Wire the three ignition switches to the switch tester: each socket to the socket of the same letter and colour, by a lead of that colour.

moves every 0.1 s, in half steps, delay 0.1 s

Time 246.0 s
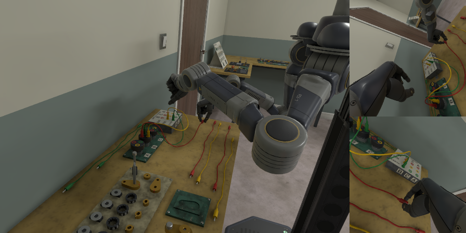C524 R539616517496600493408499540000t515535624i517555626m507544566r490541559l479540553e632604503 L498574461452580536483532407008t515469625i515436626m507457574r490460566l478461560e550556353

R491450499475476514500 L501490539
R489456499475476514500m500501498r500501498l500501498 L503488543e468482526
R486460496474476512500 L503486545502502499500e467478529
R484464495472476513500 L503486545e469484530
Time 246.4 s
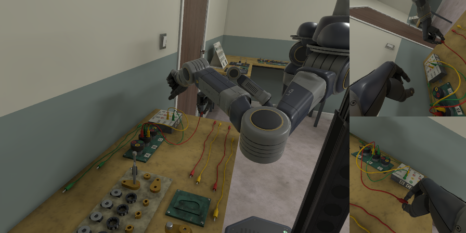C524 R537607516490596476403496525000t515535624i517555626m507544564r490541557l478541552e628603505 L498572469452580536483532407008t515469625i515436626m507457574r490460566l478461560e545553357

R481466493472476513500t503513496m500501499r499501499 L503488545
R481468491475476514500 L504488547
R478472490475476514500 L506490548
R476474489472476513500 L508494546
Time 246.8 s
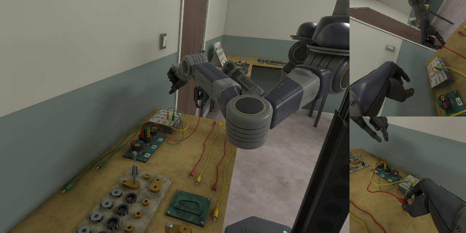C524 R531598514487587453401488506001t515535624i517555626m507545563r490542556l478542551e619602511 L499569481453580537483532407008t515469625i515436626m507457574r490460566l478461560e537549366

R473476487472478513500 L510496545
R471478486475478514500 L509498543
R470480484475476514500 L512504538e484492530
R468482485474476512500 L514510533
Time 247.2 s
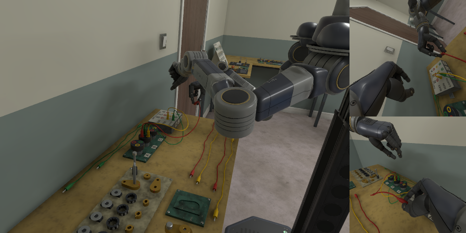C524 R525593510489575434403478491001t515535624i517555626m507545563r490542556l478542551e612599515 L500569491453580537483532407008t515469625i515436626m507457574r490460566l478461560e533548374

R466484483474478512500 L516514524
R463486482475478514500 L516518518
R460486479475476514500 L516520510
R460486479475476514500 L516518504
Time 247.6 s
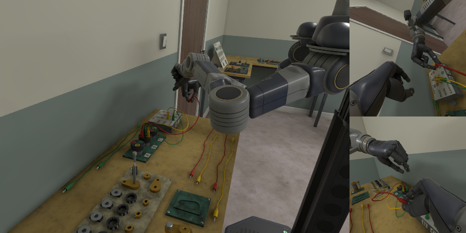C524 R517589506496559420408466479001t515535624i517555626m507545563r490542556l478542551e602594518 L503572496453580537483532407008t515469625i515436626m507457574r490460566l478461560e532550377

R462486478476480511500 L513516500
R465486481482484510500 L510512499
R479490487489490505500 L508506498
hold
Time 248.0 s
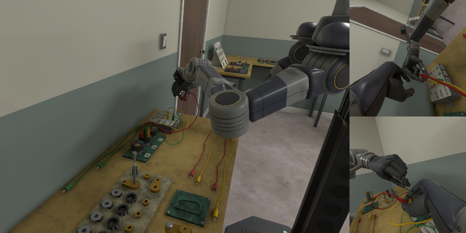C524 R509586502504547412415456472001t515535624i517555626m507545563r490543556l478542551e594589520 L505576496453580537483532407008t515469625i515436626m507457574r490460566l478461560e533552377

R504500499
L504498501
hold
L506502500501500502500
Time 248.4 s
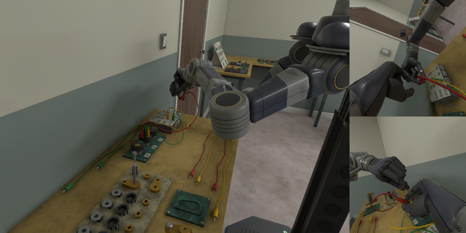C524 R508585501505545411415455472001t515535624i517555626m507545563r490543556l478542551e593588520 L505576496453580537483533407008t515469625i515436626m507457574r490460566l478461560e533553377

L523512501500498506500
L541520504499496511500
L543520504500496508500
L532516503
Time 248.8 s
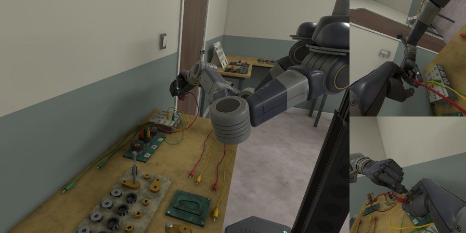C524 R508586501505545411415455472001t515535624i517555626m507545563r490543556l478542551e593588520 L510579497448578536483531407008t515469625i515436626m507457574r490460566l478461560e536560378

L515508500
L506502500
hold
hold
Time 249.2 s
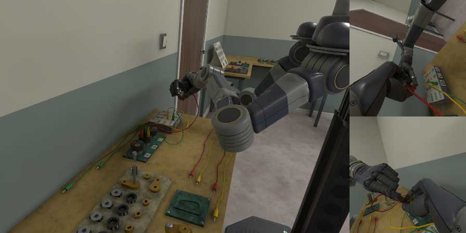C524 R508586501505545411415455472001t515535624i517555626m507545563r490543556l478542551e593588520 L513581497448577536483532407008t515469625i515436626m507457574r490460566l478461560e537562378

Lt500494500i500506500
hold
Lt500494500i501506500
Rt504513496r500501500 Lt500496500i501506500
Lt500500499i501506500
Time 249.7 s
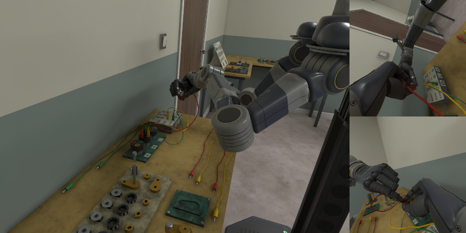C524 R508585501505545411415455472001t515535624i517555626m507545563r490543556l478542551e593588520 L513581497448577536483532407000t515464625i516442626m507457574r490460566l478461560e537562378

Li501506499
Lt501493498i501505498r500500499
Lt501489498i501507497m500500497r500500497l501500497
hold
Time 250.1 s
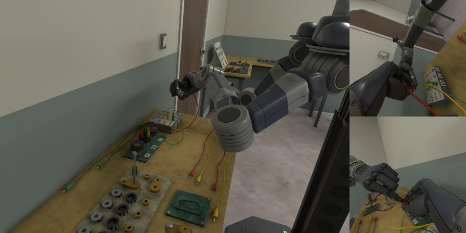C524 R508585501505545411415455472001t516535624i517555626m507545563r490543556l478542551e593588520 L513581497448577536483532407000t515465625i517447626m507457574r490460566l478461560e537562378

Lt501490497m500500497r500500497
Lm500500497r500500497l501499497
Lm500500497
Lm500500497r500500497l500500498
Rt502509497i501492497 Lm500500497r500499498l500499498
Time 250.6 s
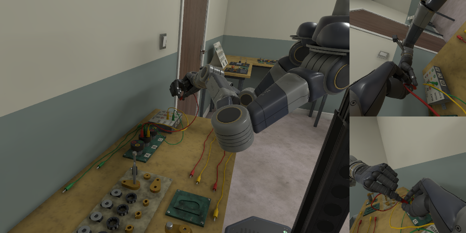C524 R508585501505545411415455472001t516535624i517555626m507545563r490543556l478542551e593588520 L513581497448577536483532407000t515462625i516446626m507457568r490460561l479460555e537562378

Rt500503499i500498499
Rt500499500i500501500
Rt500498500i500502500 Lm500499498r500499499l500499499
Rt501497500i500503500
Rt501496500i500505500m500500501
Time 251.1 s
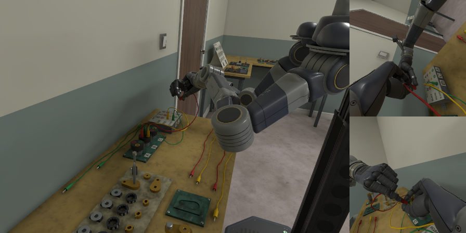C524 R508585501505545411415455472004t515532625i516557626m507545563r490543556l478542551e593588520 L513581497448577536483532407000t515462624i516446626m507456565r490459559l479459553e537562378

Rt500496500i499506500m500501503r500499502l500499501 Lr499499499
Rt499499500i499504500m500498506r500498506l501498506
Rt499501500m500498508r500499504l500498504
Rr500499506l501498504
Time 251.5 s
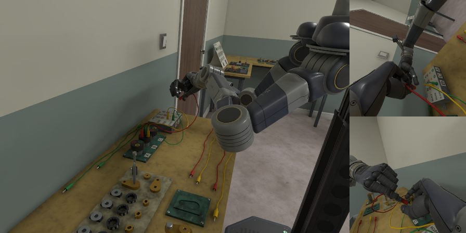C524 R508585501505545411415455472010t516529625i516563626m507545566r490542558l478540553e593588520 L513581497448577536483532407000t515462624i516445626m507455564r490458558l478459552e537562378

R502496506m499501503r500499505l501499503
R500486527m499500502
R498478549502500501500m500500502 L501498502
R497480557511500509500m500500502r500500501l500500501 L491500511499496496500
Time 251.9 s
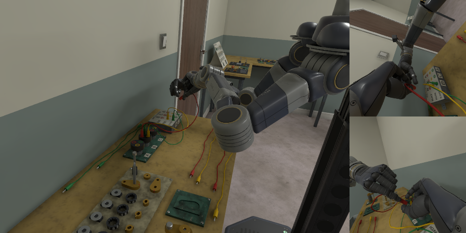C524 R508584505505545411415455472009t515530625i516564626m506544572r490540565l479538558e591586523 L513581497448577536483532407000t515462624i516445626m507455564r490458558l478459552e537562378

R495486554522500516500l500500501 L481502520497492490500e481482527
R495492545527500519500m500500501 L473504527493490485500e474472539
R495498539529500520500l500501501 L469504530492488480500
R496504535529500520500 L469502530494488479500
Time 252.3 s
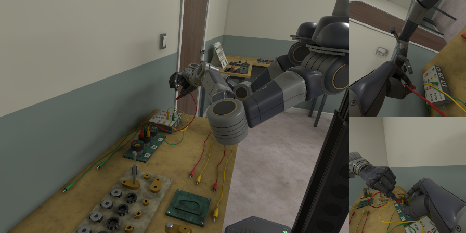C524 R506582517499559420421450464008t515530625i516564626m506544574r490541566l479538559e589581529 L508582502453583530492529405000t515462624i516445626m507455564r490458558l478459552e532557386

R495506533529500520500 L471502530494488479500
R494506529529500520500 L471502528494486479500
R494506527527500521500 L471502528494486479500
R496508526527500521500 L473502527494488479500
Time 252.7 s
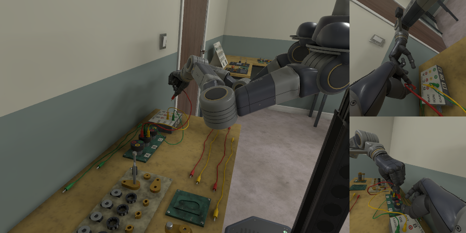C524 R504584525488575435429448453008t515530625i516564626m506544574r490541566l478539559e589579533 L502583508465591521506524403000t515462624i516445626m507455564r490458558l478459552e529553397

R496508526529500520500 L473502527494488481500
R496508526529502520500 L474506525494486481500
R496508526529500520500 L474508525494486479500
R495510525529500520500 L474512525494488479500
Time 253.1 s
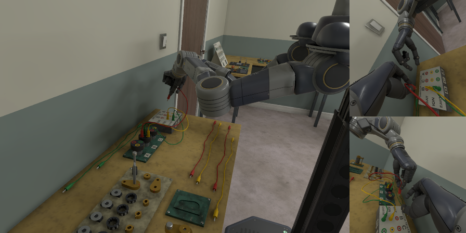C524 R502586531477583450436448443008t515530625i516564626m506544574r490541566l478539559e590579534 L496584513477596514518518403000t515462624i516445626m507455564r490458558l478459552e528550405

R495508525527500521500 L473516523494488481500
R496510526527500521500 L475522522494486481500
R496510528529500520500 L477528520494486479500
R494512529529500520500 L480536517494486479500
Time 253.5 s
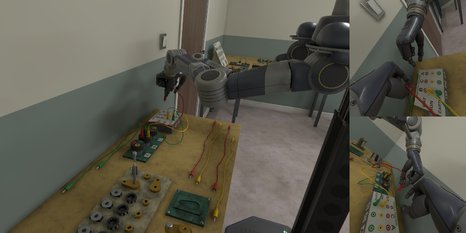C524 R500589539462588471445453430008t515530625i516564626m506544574r490541566l478539559e592580535 L490589520494600507531508405000t515462624i516445626m507455564r490458558l478459552e529547421

R494512529529500520500 L485542513495488483500
R495512531529500520500 L492544507497492489500
R493512531527500521500 L496544501
R492514530525500520500 L499536498
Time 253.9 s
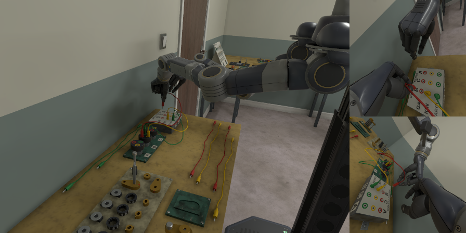C524 R498592546450586488451461422008t515530625i516564626m506544574r490541566l478539559e594582535 L487598522506600503538501408000t515462624i516445626m507455564r490458558l478459552e532548428

R494512527521500514500 L501526498500500500500e505504511
R496506516513500509500 L503512497
hold
hold
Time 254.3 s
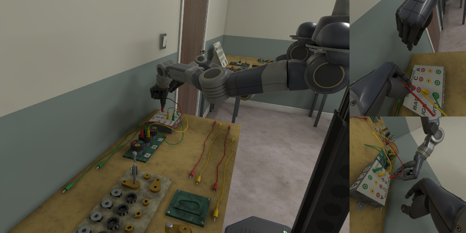C524 R496595553440580501456468416008t515530625i516564626m506544574r490541566l478539559e596583535 L487604522506600503538500408000t515462624i516445626m507455564r490458558l478459552e533550430

hold
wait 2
R501496496 L503498495
hold
R501498496
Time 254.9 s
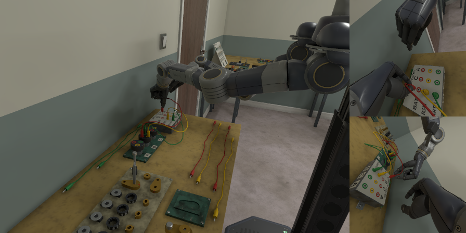C524 R496594552440580501455468416008t515530625i516564626m506544574r490541566l478539559e596583535 L487604522506600503538500408000t515462624i516445626m507455564r490458558l478459552e533550429

hold
hold
R503498497 L503506497
L503512497
L503516497
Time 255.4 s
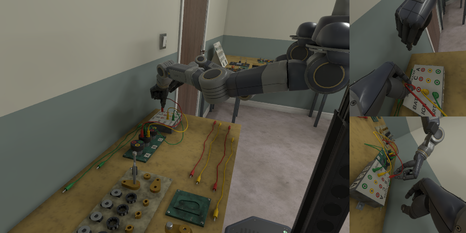C524 R496595552440580501455468416008t515530625i516564626m506544574r490541566l478539559e596583535 L487605522506600503538500408000t515462624i516445626m507455564r490458558l478459552e533551430

L504516499502500499500
L504512499
L503508497
L503508497
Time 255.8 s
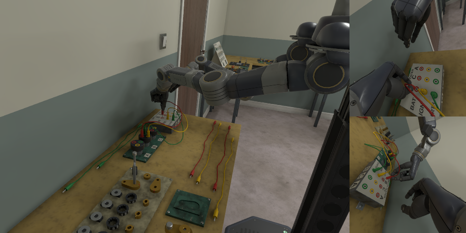C524 R496595552440580501455468416008t515530625i516564626m506544574r490541566l478539559e596583535 L488608522507600503538501408000t515462624i516445626m507455564r490458558l478459552e534552430

L503508497
L503510495
L501510496
hold
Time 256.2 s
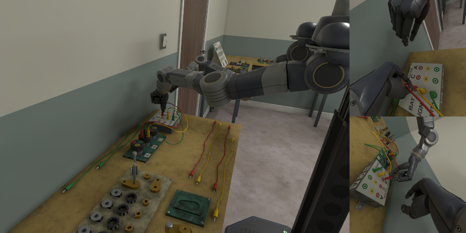C524 R496594552440580501455468416008t515530625i516564626m506544574r490541566l478539559e596583535 L488611522507600504538501408000t515462624i516445626m507455564r490458558l478459552e535553430

L503506495
hold
hold
L502512493
L503520491
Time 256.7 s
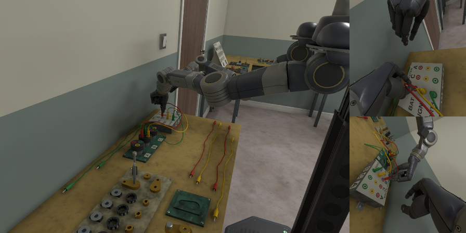C524 R496594552440580501455468416008t515530625i516564626m506544574r490541566l478539559e596583535 L487611522506600504538501408000t515462624i516445626m507455564r490458558l478459552e535553431

L503524491
L501524491
L503528489
L503530489
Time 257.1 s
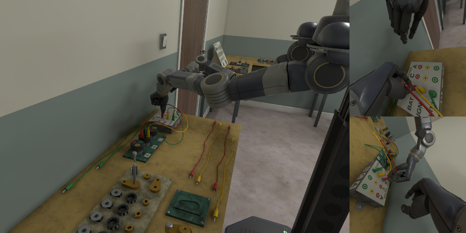C524 R496594552440580501456468416008t515530625i516564626m506544574r490541566l478539559e596583535 L487613522506600505538502408000t515462624i516445626m507455564r490458558l478459552e535554431

L503530489
L503528489
L501522491
L503514495
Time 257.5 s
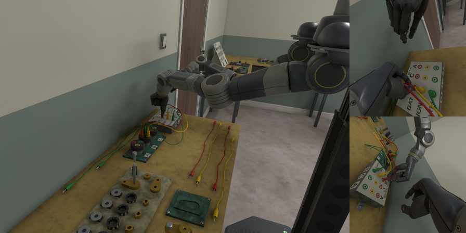C524 R496594552440580501456468416008t515530625i516564626m506544574r490541566l478539559e596583535 L488613522506600505538502408000t515462624i516445626m507455564r490458558l478459552e535555431

L504502499
L504496499498500499500
L504496499
hold
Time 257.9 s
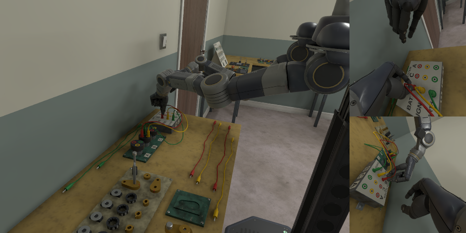C524 R496595552440580501455468416008t515530625i516564626m506544574r490541566l478539559e596583535 L487613522507600503538500408000t515462624i516445626m507455564r490458558l478459552e536554432

hold
hold
Lt501495499i501504498m500500502r500500502l501501501
Lt501503500i500497500m500499504r500500504l500501502
Lt501508500i499492500m500501505r500501504l500501504
